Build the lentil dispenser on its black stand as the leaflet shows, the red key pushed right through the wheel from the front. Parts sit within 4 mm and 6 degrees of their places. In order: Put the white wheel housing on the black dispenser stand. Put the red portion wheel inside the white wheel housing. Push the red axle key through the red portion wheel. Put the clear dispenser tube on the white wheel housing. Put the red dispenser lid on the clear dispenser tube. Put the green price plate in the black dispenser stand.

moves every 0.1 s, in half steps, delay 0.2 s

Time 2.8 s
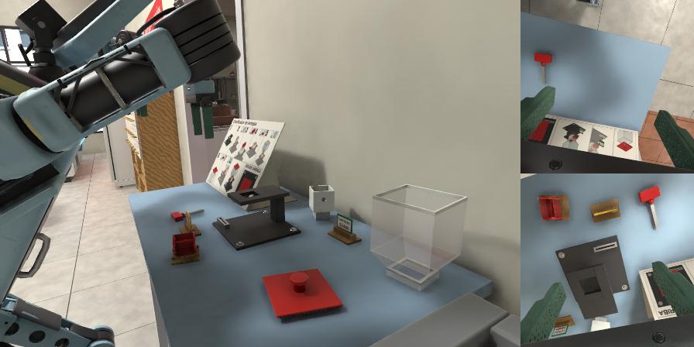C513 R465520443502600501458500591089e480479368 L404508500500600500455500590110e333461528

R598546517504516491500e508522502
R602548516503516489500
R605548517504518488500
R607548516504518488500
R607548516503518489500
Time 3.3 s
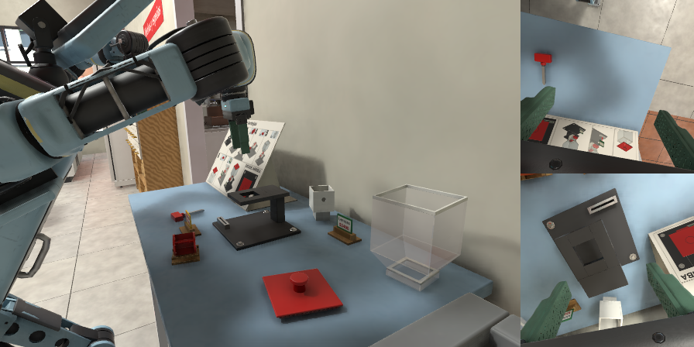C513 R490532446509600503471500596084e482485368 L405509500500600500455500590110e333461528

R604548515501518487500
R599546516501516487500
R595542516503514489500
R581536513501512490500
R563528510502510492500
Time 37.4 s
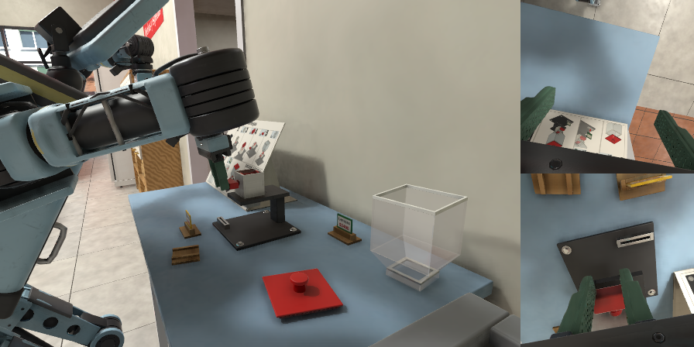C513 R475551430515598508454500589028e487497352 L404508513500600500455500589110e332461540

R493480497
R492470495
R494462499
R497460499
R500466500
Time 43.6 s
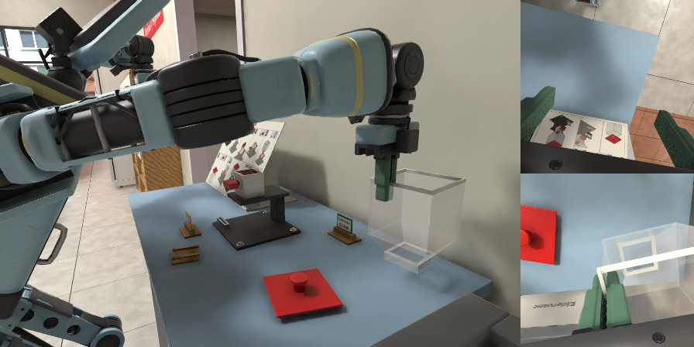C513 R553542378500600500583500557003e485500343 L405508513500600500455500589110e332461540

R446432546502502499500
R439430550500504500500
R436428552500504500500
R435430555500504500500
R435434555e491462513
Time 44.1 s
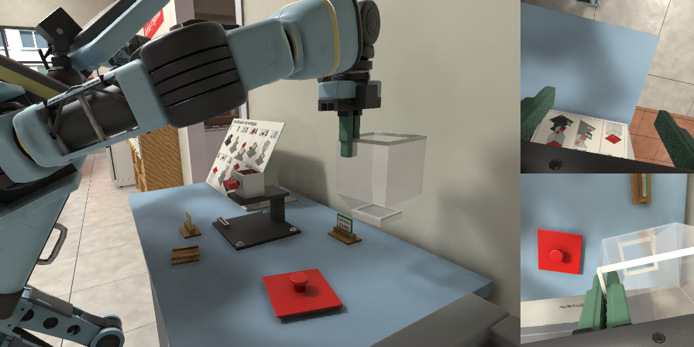C513 R539524389500600500584500554003e483492341 L405508513500600500455500589110e333461540

R433442556500502500500
R430452558500504500500
R426466563500504500500
R423478565
R419490567500504500500e498482523
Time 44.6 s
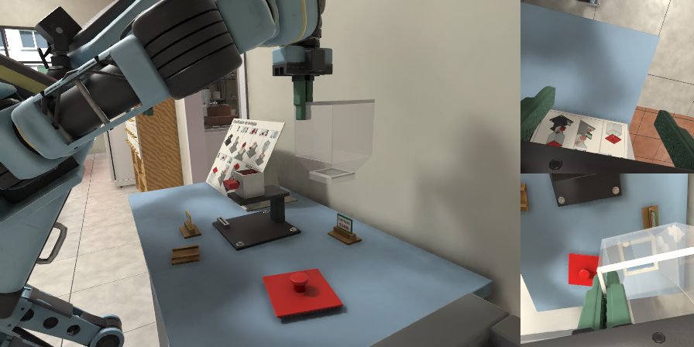C513 R520508405500600500586500551003e481484344 L405509513500600500455500589110e333461540

R418496568e496478528
R418498568502502499500
R418500568502504499500
R419498570
R419498567500502500500
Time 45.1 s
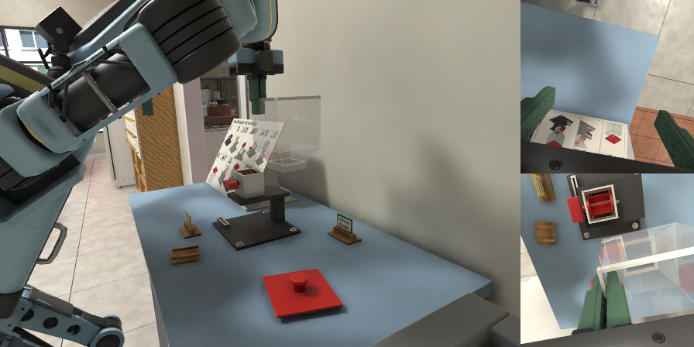C513 R499506421501600500587500549003e480478352 L404509513500600500455500589110e333461540

R427498560500504500500e492478547
R441498549e489478540
R457498536
R472500522
R484500512
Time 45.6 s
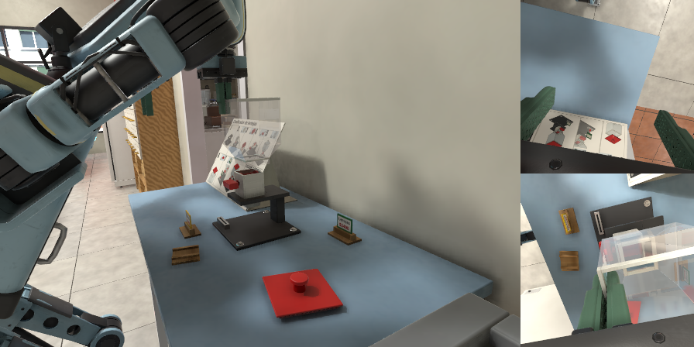C513 R478506439500600500589500546003e479473365 L404509513500600500455500589110e333461540

R494500506500502500500
hold
hold
hold
R502502496
R503506493
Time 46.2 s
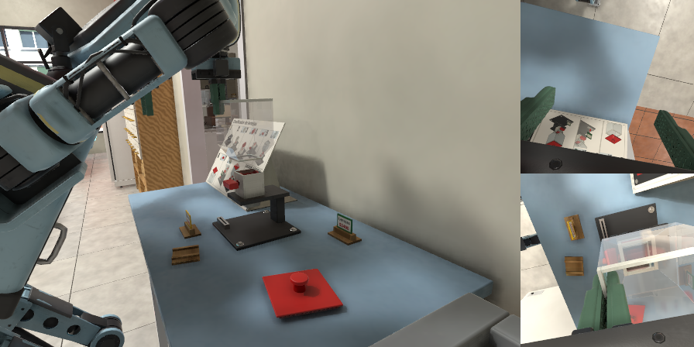C513 R475507442500600500589500545003e478472368 L405508513500600500455500589110e332461540

R505512490
R508516486
R506514487
R504510491
R502504496
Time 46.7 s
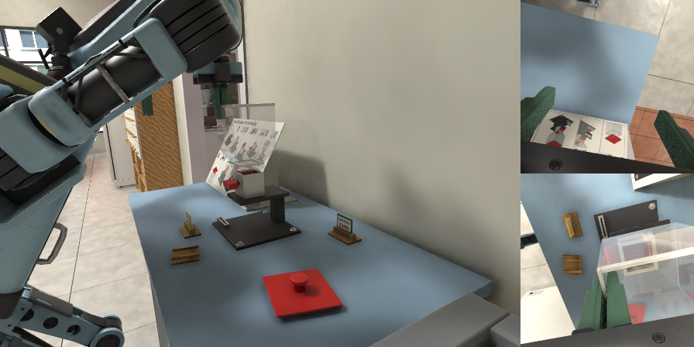C513 R476510439500600500589500545003e479474365 L405508513500600500455500589110e332461540

hold
hold
R500500500
R500504500
R500508500
R500510500
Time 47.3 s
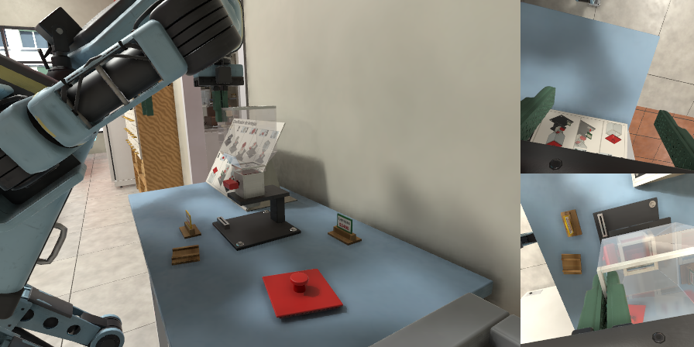C513 R476511439500600500589500546003e480475364 L405508513500600500455500589110e332461540

R500512500
R500512500
R500508500
R500504500
R500502500
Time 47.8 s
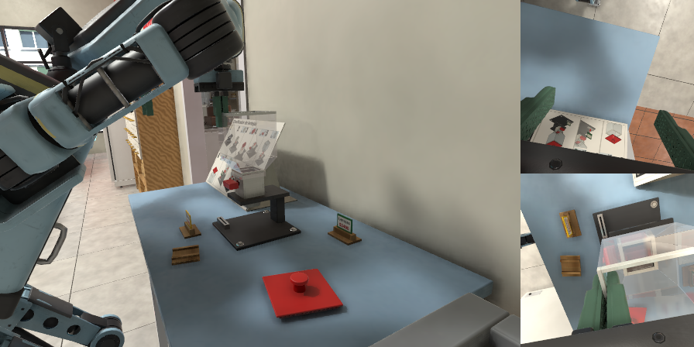C513 R476514439500600500589500546003e481476364 L405508513500600500455500589110e332461540

hold
hold
R502502499500500500519
hold
hold
hold
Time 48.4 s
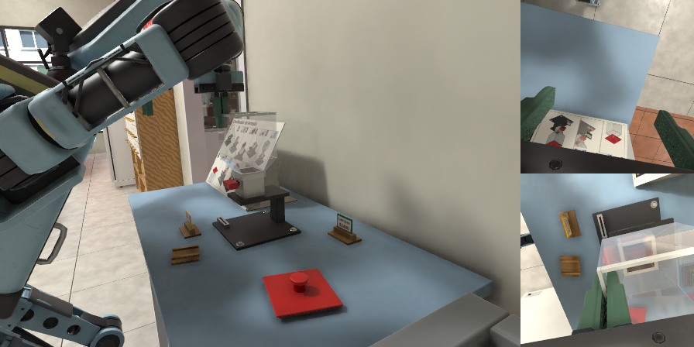C513 R476515439500600500589500545007e481477364 L404508513500600500455500589110e332461540

R498494501
R498482501
R500466500
R500452500e488476503
R500450500e486474504
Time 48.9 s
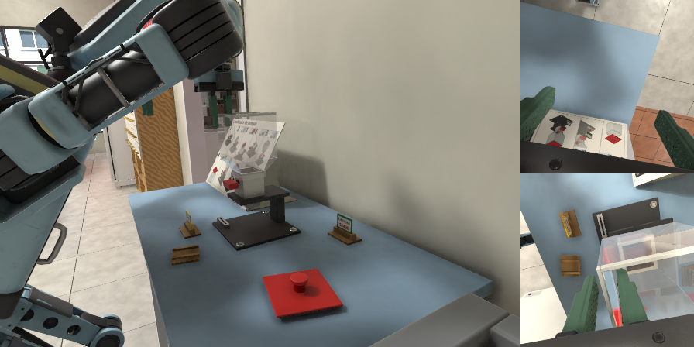C513 R476513439500600500589500545022e480476364 L405508513500600500455500589110e333461540

R500460500
R500478500
R500492500
hold
hold
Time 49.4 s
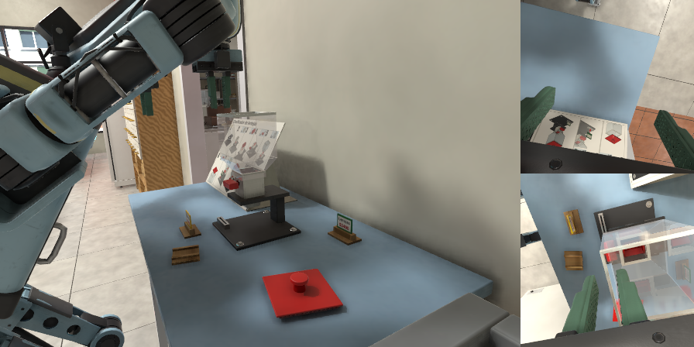C513 R476502438500600500589500546022e478471365 L404509513500600500455500589110e333461540

R505500490
R514500477500500500534
R524500459
R533500439
R543500419
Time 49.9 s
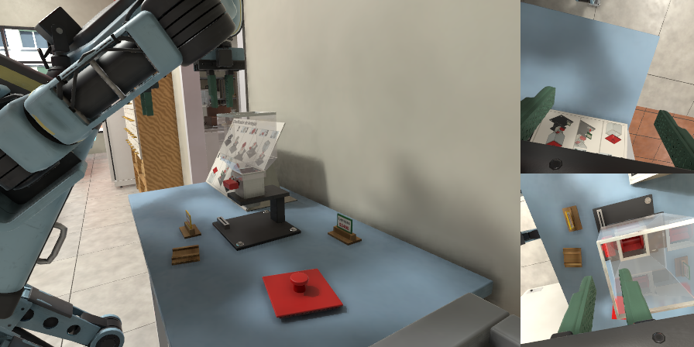C513 R478502436500600500589500545027e478472363 L404509513500600500455500589110e332461540

R553500403e497524417
R556504397e491524414
R554510398e490530419
R550528407e489536426
R545546418
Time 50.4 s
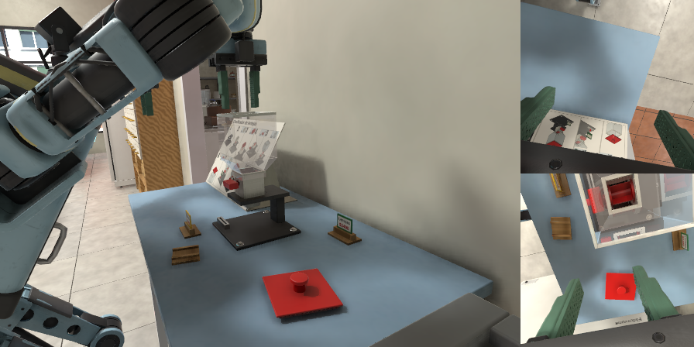C513 R492503410500600500589500545056e478478343 L404509513500600500455500589110e332461540

R540568428
R535586438500502500500
R529598449
R526606451
R524610452e480548453
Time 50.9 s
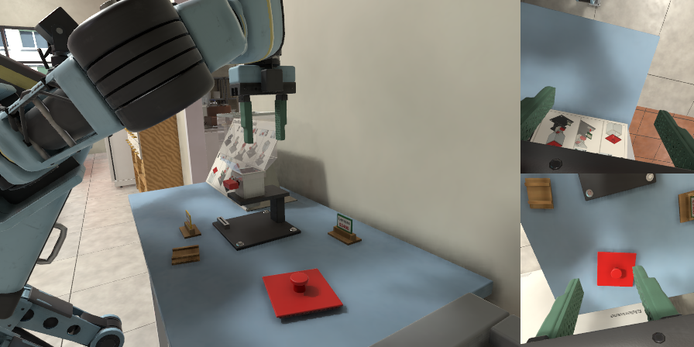C513 R503520390500600500589500545056e475491325 L404508513500600500455500589110e332461540

R525610454e479542459
R525608454500500500500e482540467
R524602455e483538473
R521586461e485526479
R516570469
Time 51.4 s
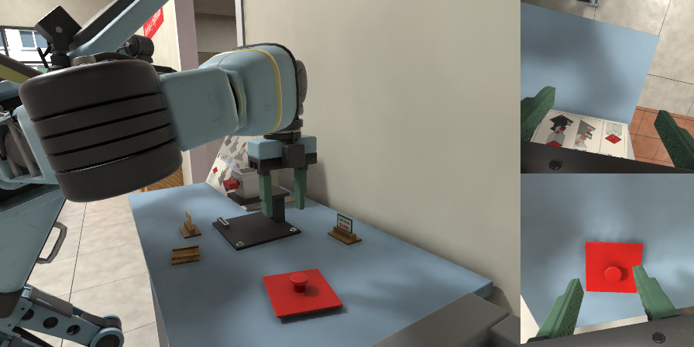C513 R510551377500600500589500545056e470504313 L404508513500600500455500589110e332461540

R512546481
R507530489
R503514493
hold
hold
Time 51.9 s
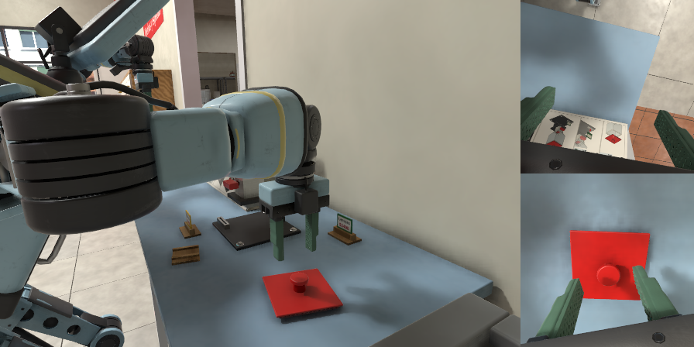C513 R513565371500600500589500545056e467509309 L405508513500600500455500589110e332461540

hold
R502508496
R505520492
R506534487
R506544487
R504546491
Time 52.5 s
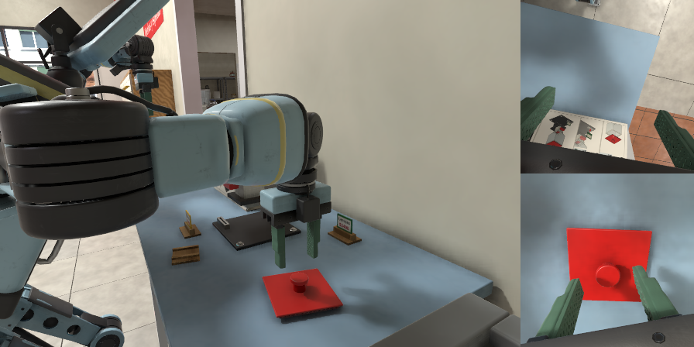C513 R514568369500600500589500545056e467510309 L404508513500600500455500589110e333461540

R502540496
R502530499
R500520500
hold
hold
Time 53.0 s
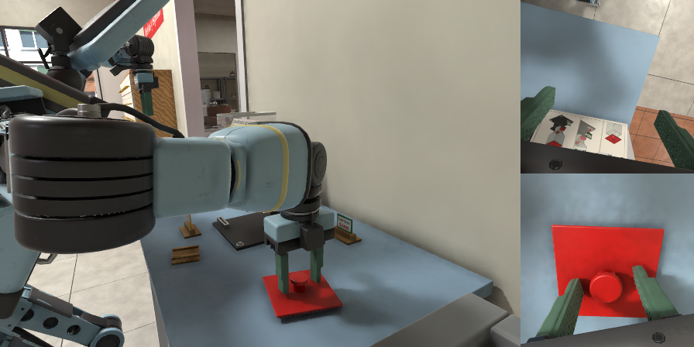C513 R515579368500600500589500545056e467513308 L404508513500600500455500589110e332461540

hold
R500500500500500500460
R500500500500500500460
R500500500500500500460
R500500500500500500464
hold
